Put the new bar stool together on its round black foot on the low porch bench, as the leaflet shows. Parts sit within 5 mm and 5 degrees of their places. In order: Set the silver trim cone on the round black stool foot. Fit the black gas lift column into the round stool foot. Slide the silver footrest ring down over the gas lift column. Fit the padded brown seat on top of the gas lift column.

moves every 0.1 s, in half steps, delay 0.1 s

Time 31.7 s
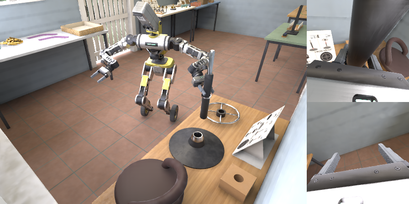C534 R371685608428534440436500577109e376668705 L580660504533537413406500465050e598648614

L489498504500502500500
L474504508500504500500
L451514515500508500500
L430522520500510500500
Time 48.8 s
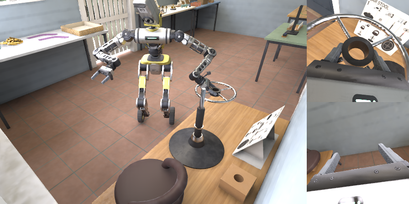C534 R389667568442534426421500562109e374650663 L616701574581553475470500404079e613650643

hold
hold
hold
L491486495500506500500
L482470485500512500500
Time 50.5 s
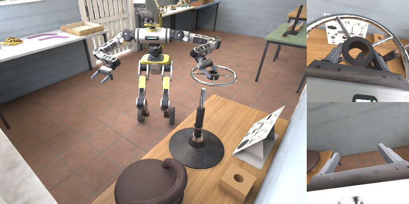C534 R388667569442534426421500562109e374650664 L601654556554553435423501436079e620626644

L472446473498520500500
L462448470498522500500
L454454467498524500500
L448460466498524500500
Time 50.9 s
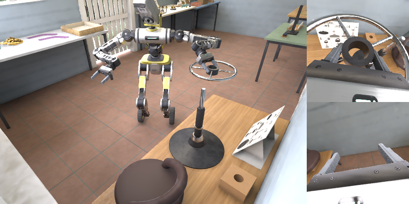C534 R388667569442534426421500562109e374650664 L595643550543553427414500449079e620627641

L439466462498524500500
L431468459498524500500
L425472458498524500500
L427478461498524500500
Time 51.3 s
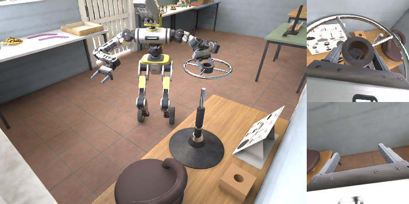C534 R388667569442534426421500562109e374650664 L582635541529553420406500466079e614634631

L444484469498518500500
L466488483500512500500
L485492494
hold
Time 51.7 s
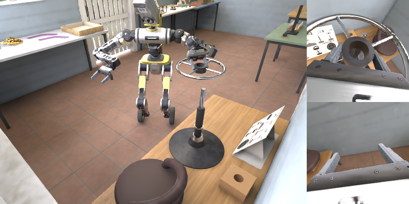C534 R388667569442534426421500562109e374650664 L569632535518553417402501480079e607638622

hold
L500498502
hold
L500496502498500500500
L501496494
L501498482
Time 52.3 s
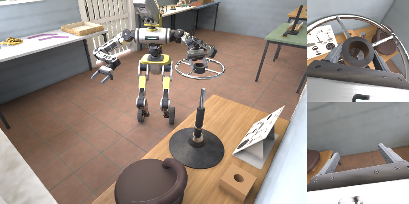C534 R388667569442534426421500562109e374650664 L569632534517553417402501480079e607638621

L500500458498500502500
L500500431
L503502413
L504504404498498500500
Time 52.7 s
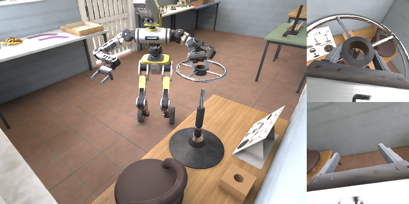C534 R388667569442534426421500562109e374650664 L569633525517553417402500480079e603639617

L503506411
L501506427
L500506443
L499510455
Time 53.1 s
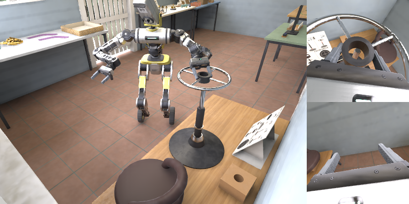C534 R388667569442534426421500562109e374650664 L570635505518553417402500479079e593638607

L499516467
L499522480
L500530490
L498538498
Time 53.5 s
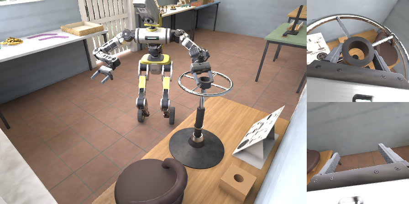C534 R388667569442534426421500562109e374650664 L570639497518552417402500479079e588639604

L500542502
L500540502
L500552502
L500570502
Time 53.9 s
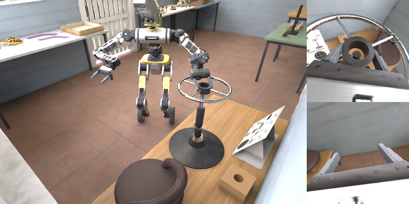C534 R388667569442534426421500562109e374650664 L570649497517552417402500479079e588643605

L500582502
L498582502
L498570502
L500552502
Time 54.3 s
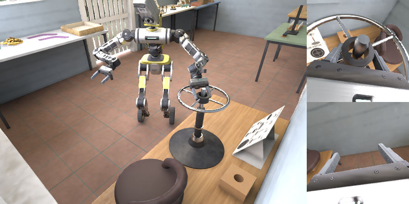C534 R388667569442534426421500562109e374650664 L570667497517552416402500479079e588649609

L502534500
L500528502
L498526502
L500526502e491516505
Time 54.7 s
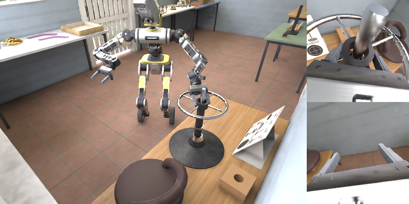C534 R388667569442534426421500562109e374650664 L570676497517552417402500479079e587652610

L500528500
L500532500
L500546502
L500566502
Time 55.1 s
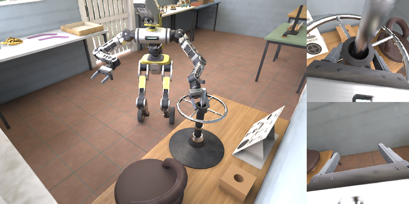C534 R388667569442534426421500562109e374650664 L570684497517552417402500479079e585655611

L500582502500498500500
L498588502
L498582502
L500566502
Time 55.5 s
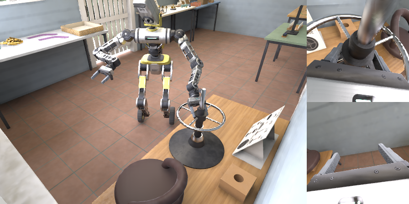C534 R388667569442534426421500562109e374650664 L570702497518552417402500479079e579661611

L500548502
L500532500
L498520500
L500516502
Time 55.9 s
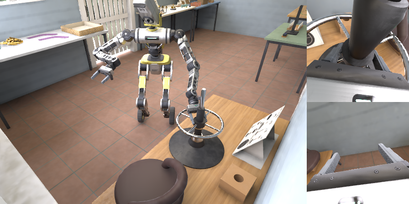C534 R388667569442534426421500562109e374650664 L570713497518552417402500479079e573663610

L500512502
hold
hold
L500508500500500502531
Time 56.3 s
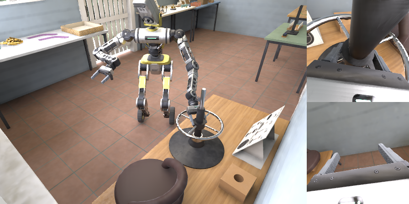C534 R388667569442534426421500562109e374650664 L570716497518552417402500479079e571664610

hold
L500504500
hold
L499500504
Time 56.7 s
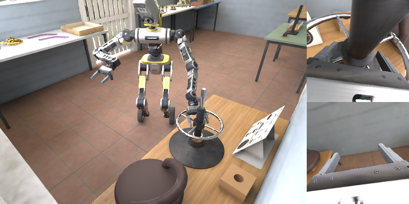C534 R388667569442534426421500562109e374650664 L570717497518552417402499479110e571664610

R504500499 L498494512
R510502498500498498500 L496484524
R519506497502494498500 L491472545
R529508494504490499500 L486460565
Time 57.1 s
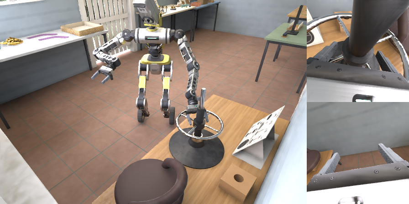C534 R389667568443535426421501561109e374650664 L569715500518552417402499479110e575665613

R540510492505488497500 L483456570
R548512489507486495500 L480458564e546504545
R554516488507484495500 L472462550506502501500e528500527
R558518489507484497500 L462462537512502502500
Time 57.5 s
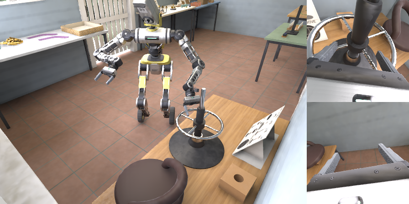C534 R396669567449538423417500555109e376653662 L566707512518552417402499479110e588667624

R560518489509482495500 L450466525516502502500
R559516487509482495500 L440468519518502505500
R559516487509482497500 L431472526518502505500
R558516489509484497500 L426474535518502503500
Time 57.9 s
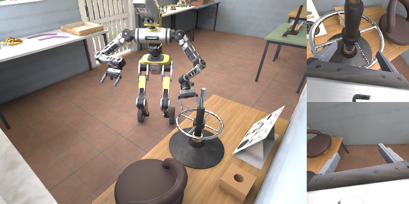C534 R411673564462545419410500543109e379656657 L555698521515561422402499480110e588665623

R552514492507486497500 L420476545520502503500
R544512492507486497500 L416478550519502505500
R535510493507488497500 L422482551516502504500
R529508494504492499500 L434484547514500502500
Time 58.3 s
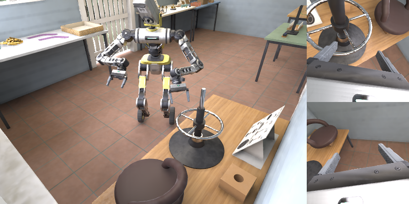C534 R422677561472550418405500532109e383659653 L538693531512572432402500482110e582666618

R521504497502494500500 L453490533510500501500
R510502498502496500500 L471494518506500501500e478508497
L489498508
hold
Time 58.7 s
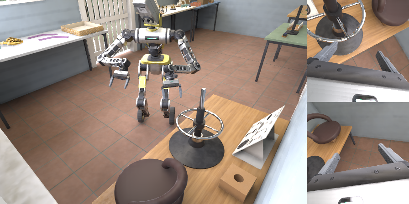C534 R427678560477553418404499527109e384659651 L527690538511577437402500482110e576668616

L500500500
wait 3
B502500498
B507500491
B516500481
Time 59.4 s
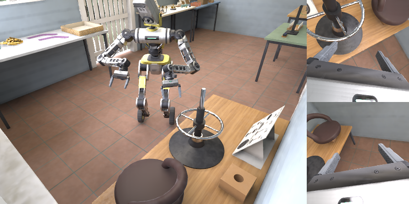C534 R427678560477553418404500527109e384659651 L526690538511577437402500482110e575668615

B525499472
L498502498 B533499463
R498502500 B540498454
L498500500 B546498446
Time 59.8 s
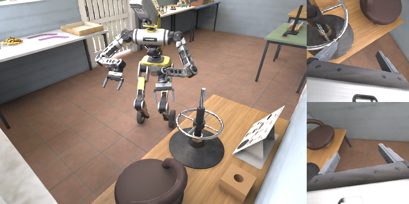C534 R412678556469553421407500537109e380659650 L509690524505577436400500492110e567668599

L498500500500502500500 B552497440
L498500500 B557497434
B562496429
R498500502 B565496426
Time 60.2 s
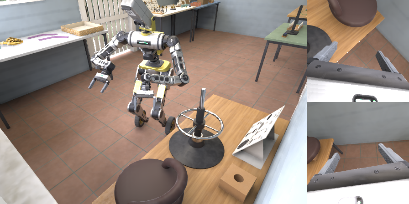C534 R388678551456553427414500552109e371659650 L478690504494577436400500509110e546668565

L498500500 B567495423
B568495421
B568495421
B568495422
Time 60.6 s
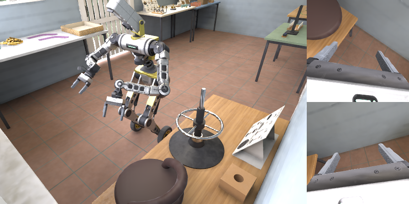C534 R352678552440553440429500570109e359659651 L429690484479577440405500533110e509668528

B566495424
B563495427
B559496432
R500500500 B554497437
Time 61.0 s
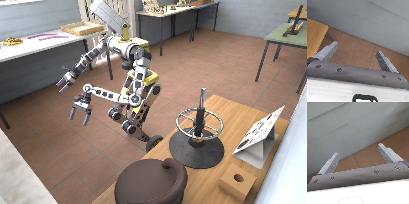C534 R314678562427553457450500586109e348659656 L370690477464577447417500556110e464668501

B549498443
L502498500 B542498451
B535498459
B528499468
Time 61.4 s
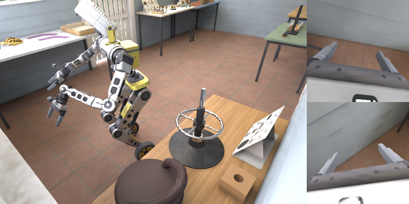C534 R294678572421553469463500593109e340659661 L337690480457577453427500568110e428668488

R502500498 L502500498 B520500477
L502500498 B512500487
R502498498
L502498500500498500500 B501500504
